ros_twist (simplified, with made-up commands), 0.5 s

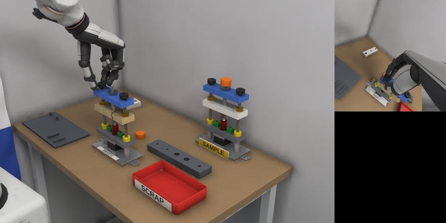R 552 153 220, -1 0 -100, 100 4 -1, 28, tips 22 42 176, 34 91 178, 9 91 178, -14 57 94, -31 56 85. Base. Camera -166 -754 651, 67 61 -42, 66 -75 -1

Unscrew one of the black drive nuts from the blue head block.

twist: {linear: {x: 0.000, y: 0.005, z: 0.003}, angular: {x: 0.00, y: -0.01, z: -1.29}}
gripper: {position: 0.028}
thumb: {thumb_x: 0.000, thumb_y: 0.000, thumb_z: 0.000}
index: {index_x: 0.000, index_y: 0.000, index_z: 0.000}
middle: {middle_x: 0.000, middle_y: 0.000, middle_z: 0.000}
ring: {ring_x: 0.000, ring_y: 0.000, ring_z: 0.000}
little: {little_x: 0.000, little_y: 0.000, little_z: 0.000}
cmd_vel: {linear: {x: 0.000, y: 0.000}, angular: {z: 0.000}}
